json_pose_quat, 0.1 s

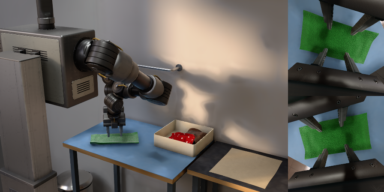R 426 -12 857, 24 19 -95, 64 -77 0, 54. L 485 38 856, -13 -11 -98, -64 77 0, 54. Base. Camera -898 -1089 1640, 79 53 -32, 56 -83 -1
{"right": {"position": [0.426, -0.012, 0.857], "rotation": [0.052, -0.930, -0.333, -0.146], "gripper": 0.054}, "left": {"position": [0.485, 0.038, 0.856], "rotation": [0.082, 0.338, -0.937, 0.028], "gripper": 0.054}, "base": [0.000, 0.000, 0.000]}

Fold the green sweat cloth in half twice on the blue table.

{"right": {"position": [0.424, -0.009, 0.849], "rotation": [0.052, -0.931, -0.331, -0.148], "gripper": 0.071}, "left": {"position": [0.483, 0.041, 0.847], "rotation": [0.083, 0.331, -0.939, 0.030], "gripper": 0.072}}
